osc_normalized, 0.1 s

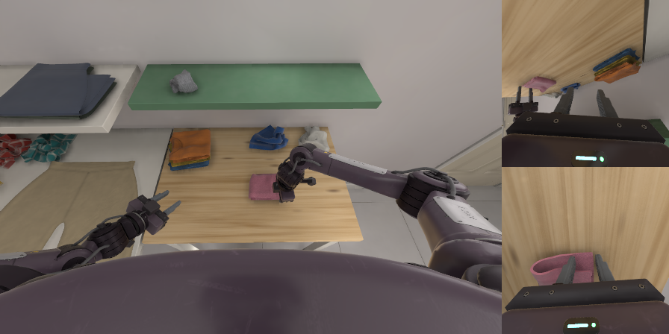R 432 -127 25, 7 1 -100, -99 -10 -7, 38. L 362 274 152, 74 -35 -58, 58 77 27, 44. Base. Head 0 58. Camera 123 2 747, 53 0 -85, 0 -100 0

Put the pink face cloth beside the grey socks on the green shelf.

[0.003, -0.003, -0.005, 0.000, 0.000, 0.000, 0.32, 0.000, 0.000, 0.000, 0.000, 0.000, 0.000, 0.20, 0.000, 0.000, 0.000, 0.000, 0.000]
